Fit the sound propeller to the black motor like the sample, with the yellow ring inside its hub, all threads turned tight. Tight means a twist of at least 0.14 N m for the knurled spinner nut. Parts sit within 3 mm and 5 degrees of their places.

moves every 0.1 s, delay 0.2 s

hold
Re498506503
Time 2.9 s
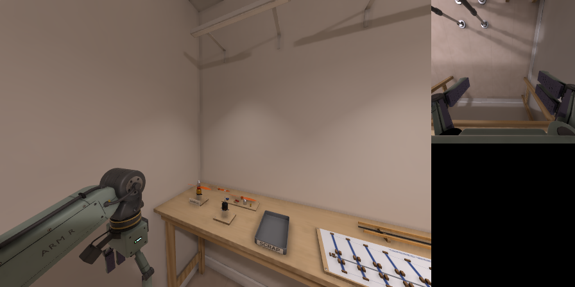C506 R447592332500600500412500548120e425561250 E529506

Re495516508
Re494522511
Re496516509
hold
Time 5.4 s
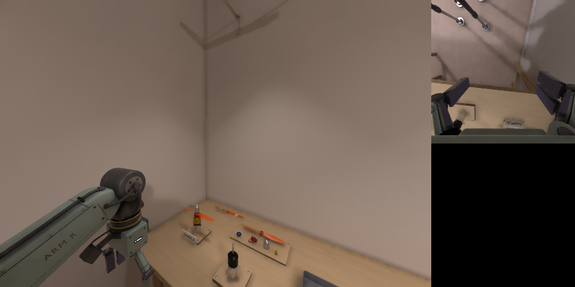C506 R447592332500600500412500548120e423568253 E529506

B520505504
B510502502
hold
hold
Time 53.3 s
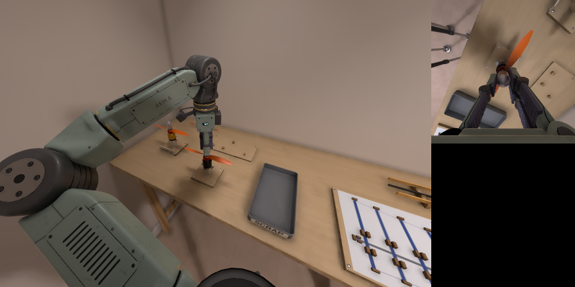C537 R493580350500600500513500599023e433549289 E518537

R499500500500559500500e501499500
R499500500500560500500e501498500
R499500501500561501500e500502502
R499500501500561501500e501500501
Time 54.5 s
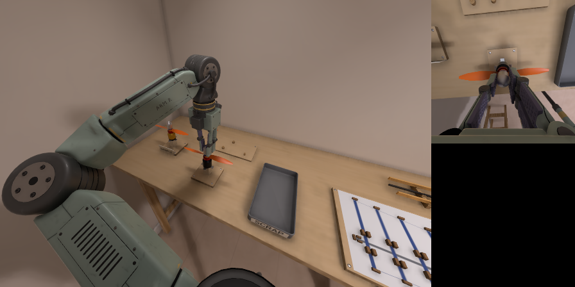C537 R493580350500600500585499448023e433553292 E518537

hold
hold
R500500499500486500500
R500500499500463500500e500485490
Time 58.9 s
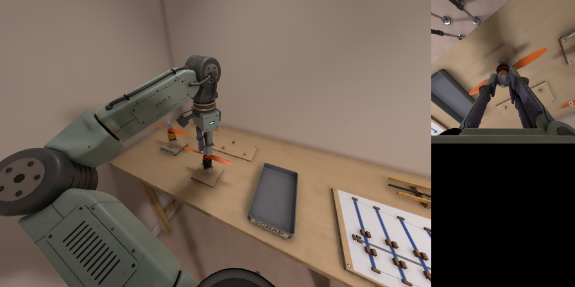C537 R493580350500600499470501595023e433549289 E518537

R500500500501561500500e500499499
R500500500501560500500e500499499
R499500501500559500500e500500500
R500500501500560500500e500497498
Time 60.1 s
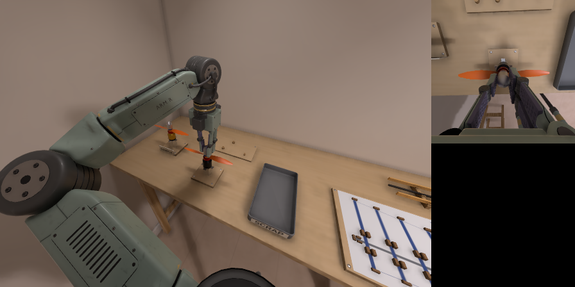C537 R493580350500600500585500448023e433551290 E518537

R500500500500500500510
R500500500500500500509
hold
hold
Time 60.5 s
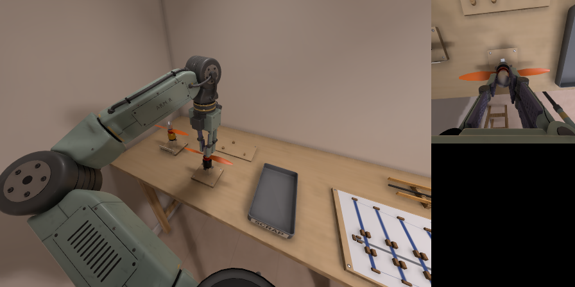C537 R493580350500600500585500447028e433551291 E518537

R500499500500495500500
R500499500500475500500e501489493
R500500500500453500500e502479487
R500500500500442500500
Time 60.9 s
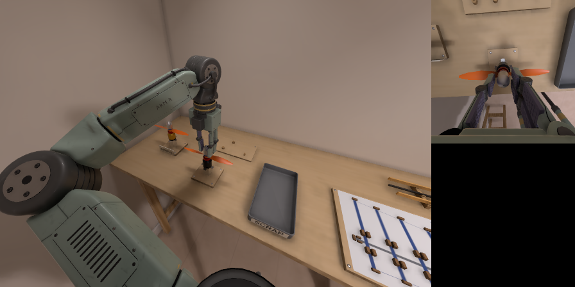C537 R493580350500600500592500461032e433549289 E518537

R500500500500440500500e502488493
R500500500500440500500e500500499
R500500500500440500500
R500500500500440500500e500499499
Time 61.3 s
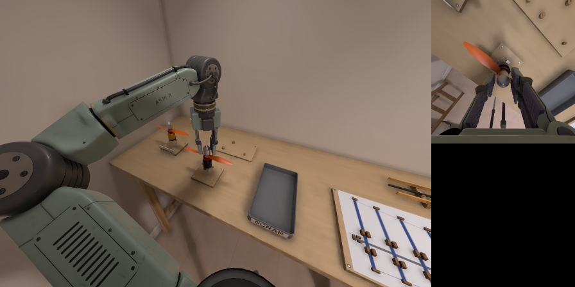C537 R493580350500600500589500546032e434544286 E518537

R500500499501441500500e498504501
R500500500501440500500e499502501
R500500500500441500500e500500501
R500500500500440500500e501499500
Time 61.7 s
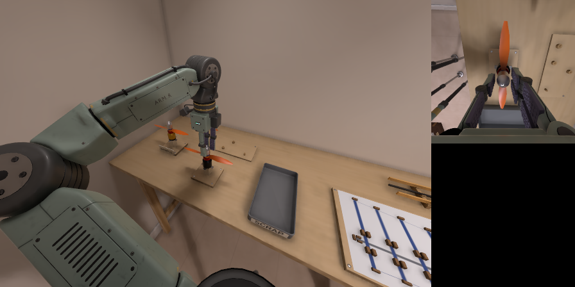C537 R493580350500600500521500598032e434544286 E518537

R500500500500440500500e501498499
R500500500500439500500e500501501
R500500500500439500500e499504502
R500500500500440500500e500499499
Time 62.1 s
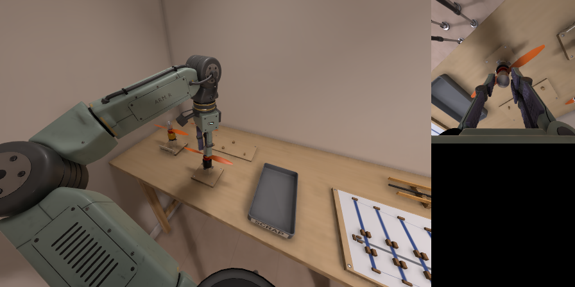C537 R493580350500600500437500577032e434544286 E518537

R500500500500440500500e500499499
R500500500500441500500e500500500
R501500501500440500500e500500500
R501500501500439500500e499502501
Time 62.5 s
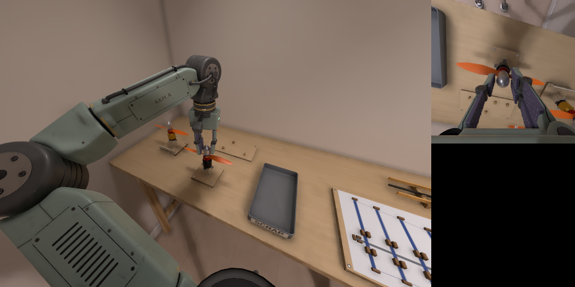C537 R493580350500600500400500500032e434544286 E518537

R500500500500440500500e500499499
R499500500500441500500e500498498
R500500500500445500486e499504502
R500500500500465500500e498507504
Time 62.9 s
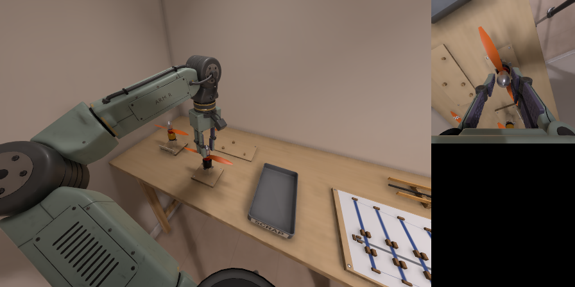C537 R493580350500600500437500422032e434543286 E518537

R500500500500487500500
R500500500
hold
R500500500500500500500
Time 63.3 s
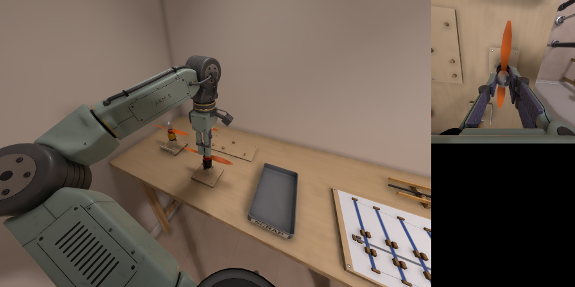C537 R493580351500600500465500406023e434545287 E518537

R500500500500504500500
R500500500500525500500
R500500500500547500500e498516509
R500500500500558500500e499509505
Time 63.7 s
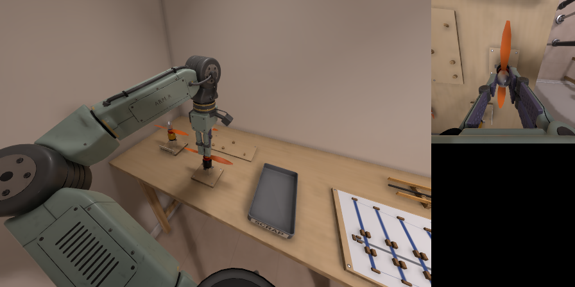C537 R492580351500600500452500412023e433547288 E518537

R500500499500559500500e500498499
R500500499500560500500e500500500
R500500499500560500500e501500501
R500500499500560501500e501500501
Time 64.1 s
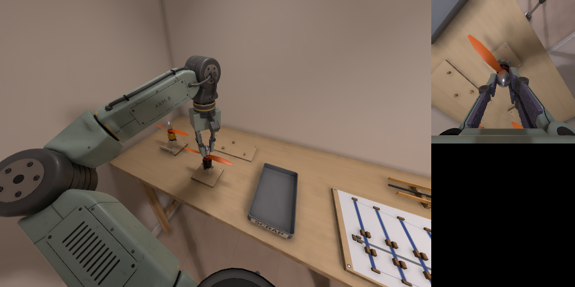C537 R493580350501600500402501481023e433549289 E518537

R500500500500561501500e500501501
R499500500500560501500e501497499
R499500500500560501500e500499500
R499500500500561501500e500500500
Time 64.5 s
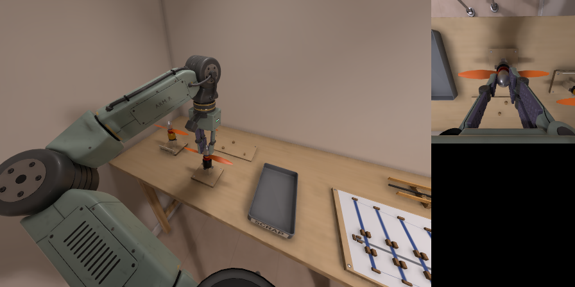C537 R493580350500600500423500564023e433549289 E518537

R499500500500560500500e500496497
R499500500500560500500e500500500
R499500500501560500500e500500500
R499500500501560500500e500501500
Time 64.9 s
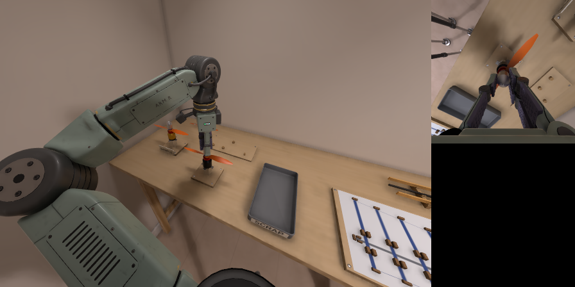C537 R493580350500600499502501600023e433549289 E518537

R499500501501561500500e500501500
R499500501501561500500e500498499
R500500501501559500500e499500499
R500500501501560500500e499502500
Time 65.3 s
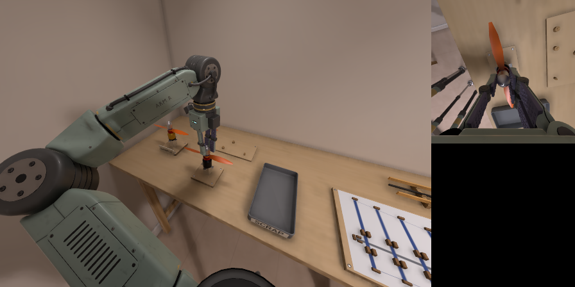C537 R493580350500600499579500561023e433549289 E518537

R500500501500561500500e500498498
R500500501500560499500e499503501
R500500501500556499500e498514507
R500500501500536499500
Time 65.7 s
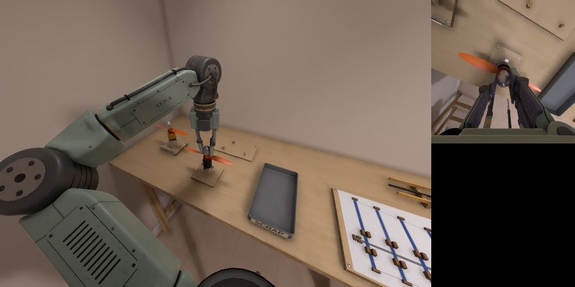C537 R492580350499600500597501477023e433549289 E518537

R500500500500514499500
hold
hold
R500500500500499500510
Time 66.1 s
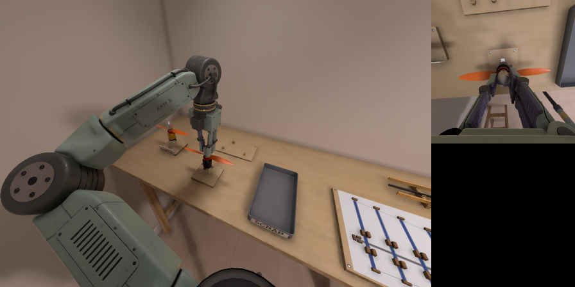C537 R492580350500600500585500447023e433553291 E518537

R500500500500499500509
hold
R500500500500500499500
R500500500500496499500
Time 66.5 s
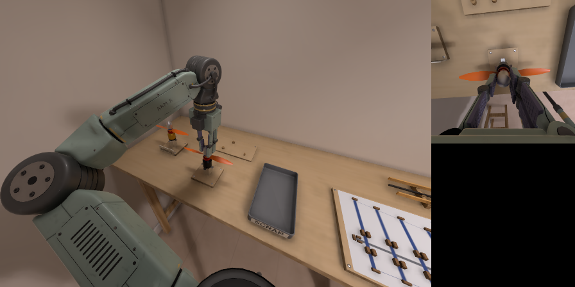C537 R492580350499600500585501448032e433553291 E518537

R500500500500477500500e501489494
R500500500500456500500e502480489
R500500500500446500500e503476486
R500500500500446500500
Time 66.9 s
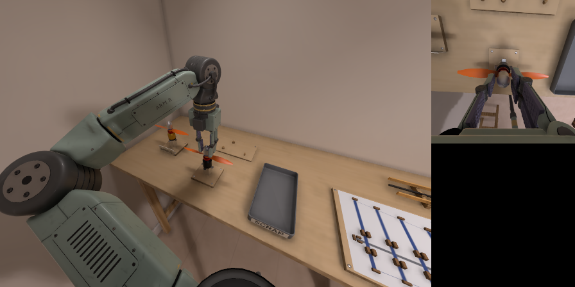C537 R492580350500600500598500479032e433549289 E518537

R500500500500443500500e501491494
R500500500500444500500e500500500
R500500500500445500500e500499499
R500500500500444500500e500501500
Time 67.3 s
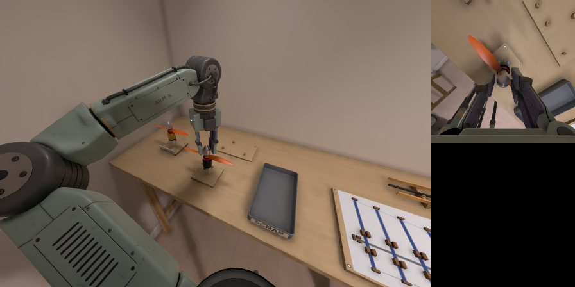C537 R493581350500600500582500557032e434544286 E518537

R500499500500445500500e500499499
R500500500500445500500e500500500
R500500500500444500500e499501500
R501500500500444500500e500498499
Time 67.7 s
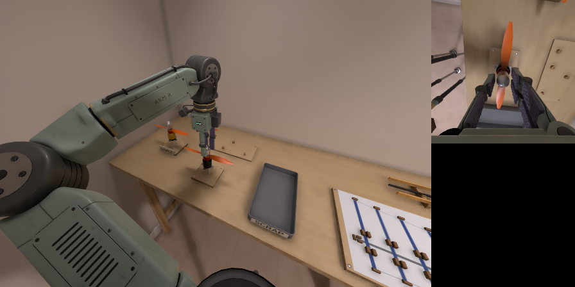C537 R492580350500600500513500599032e434543286 E518537

R500500500500444500500e500500500
R500500500500444500500e500499499
R500500500500444500500e500501500
R500500500500443500500e499505503
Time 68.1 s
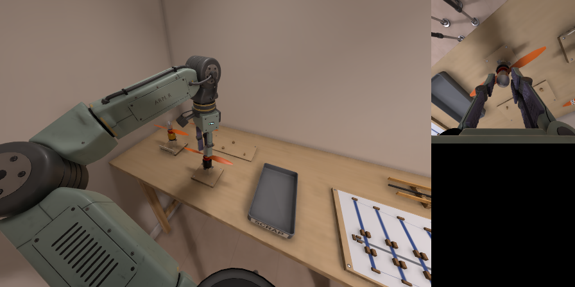C537 R493580350500600500436500577032e434543286 E518537

R500500500500443500500e500502502
R500500500500444500500e501499501
R500500500500444500500e500501501
R500500500500444500500e500500500
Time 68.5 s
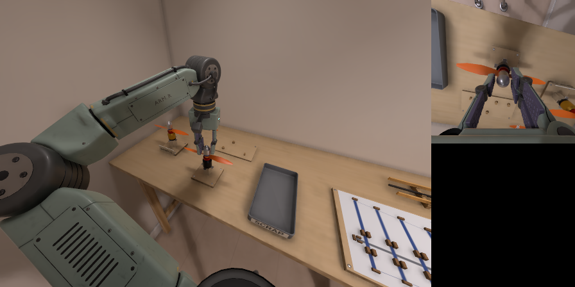C537 R493580350500600500400500503032e434544286 E518537

R500500500500444500500e500500500
R500500500500444500500e500499499
R500500500500444500500e500500500
R500500500500444500500e500501501
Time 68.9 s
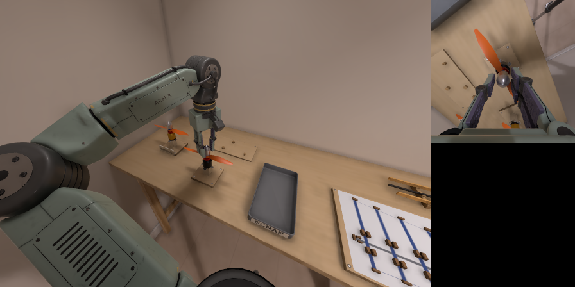C537 R493580350500600500430500428032e434544286 E518537

R500500501500444500500e501498499
R500500501500447500500e501496498
R500500500500468500500
hold
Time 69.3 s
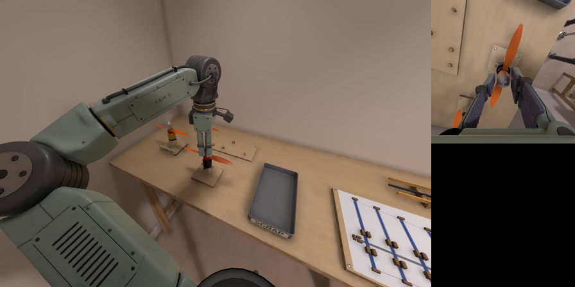C537 R493580351500600500504500400032e434543286 E518537

R500500500500498500500
R500500500
hold
R500500500500501500480
hold
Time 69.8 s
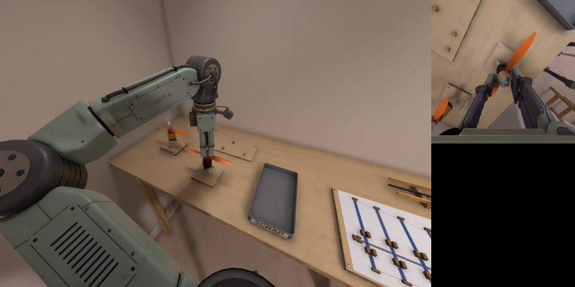C537 R493580351500600500515500401032e434542285 E518537

R500500500500500500500
hold
hold
hold
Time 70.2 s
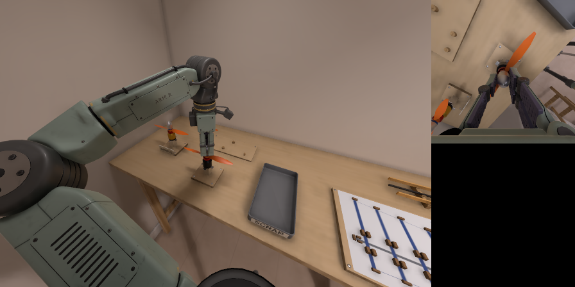C537 R493580351500600500515500401024e434542285 E518537

hold
hold
R500500500500504500500
R500500500500523500500
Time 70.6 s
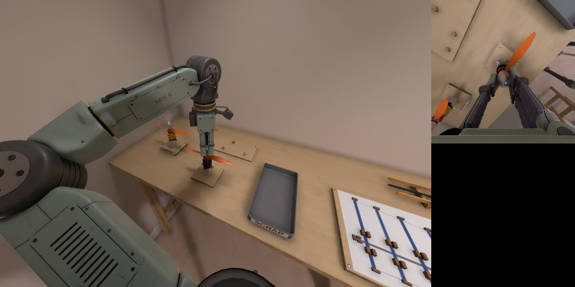C537 R493580351500600500514500401023e434542285 E518537

R500500500500544500500
R500500500500554500500e497519511
R500500500500556500500e499507504
R500500500500555500500e501498500
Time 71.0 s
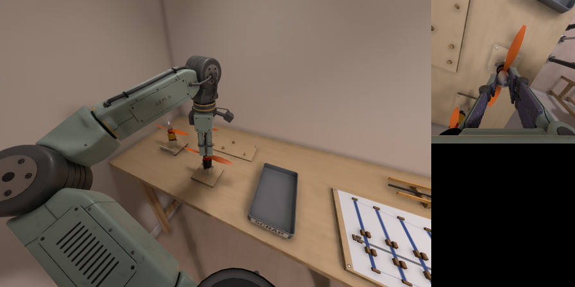C537 R493580350500600500471500404023e433549289 E518537

R500500500499557500500e501500501
R500500500500556500500e501498500
R500500500500556500500e500499500
R500500500500556501500e501499501
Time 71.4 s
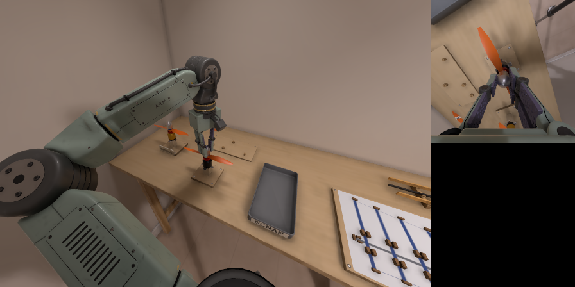C537 R493580350501600500410501457023e433549289 E518537

R500500500500556501500e501498499
R500500500500556500500e500500500
R499500500500557500500e500497498
R500500500500556501500e500502502
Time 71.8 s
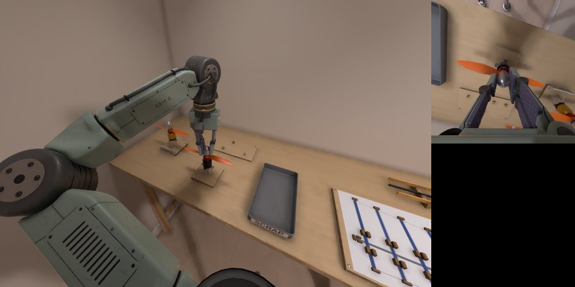C537 R493580350501600500407501537023e433549289 E518537

R500500500501555501500e500502501
R500500500500557500500e500502501
R500500500500557500500e500499500
R500500500501556500500e500497498
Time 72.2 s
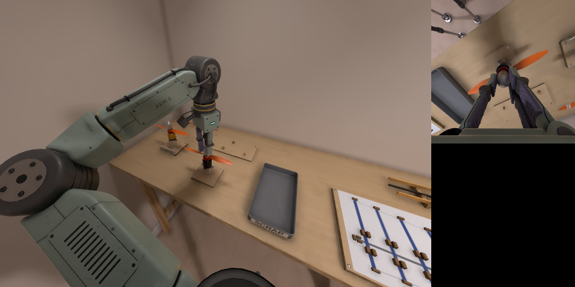C537 R493580350500600499464501593023e433549289 E518537

R500500500501557500500e500500500
R500500501500556500500e500499499
R500500501500556500500e500500500
R500500500501557500500e499501499
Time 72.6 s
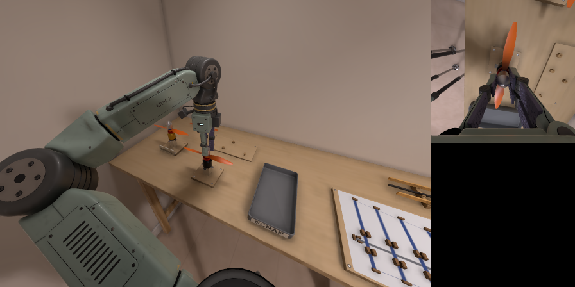C537 R493581350500600500545501589023e433549289 E518537

R500500500500557499500e499499498
R500500500500555499500e500501500
R500500500500557499500e499502500
R500500500500556499500e499505502
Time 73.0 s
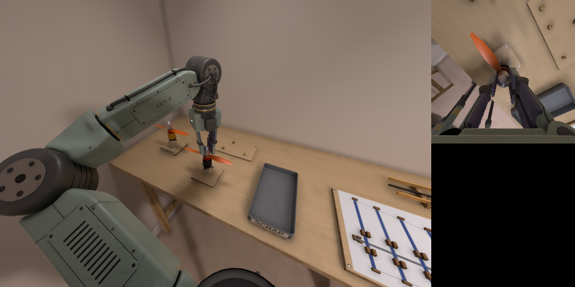C537 R492581350500600500597501526023e433549289 E518537

R500500500500553500500e499511506
R500500500500535501500
R500500500500514499500
R500500500500503499500
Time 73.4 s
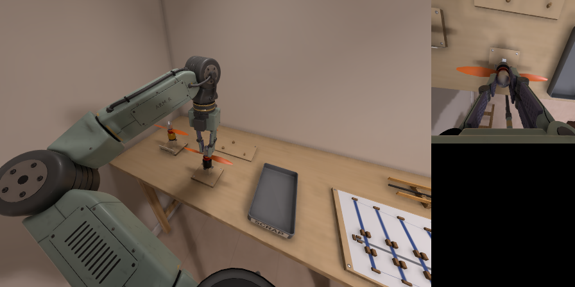C537 R492580350499600500588501452023e433552291 E518537

hold
R500500500500501499510
hold
hold
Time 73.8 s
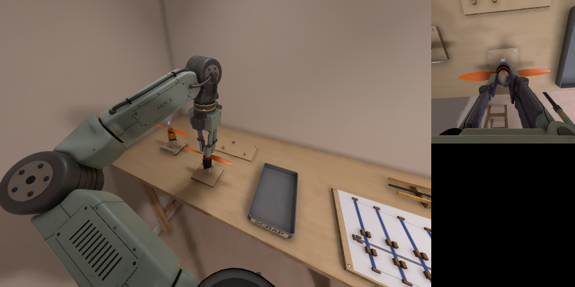C537 R492580350499600500585501448023e433552291 E518537

hold
R500498500
R500489500
R501479499500500500538e506487501
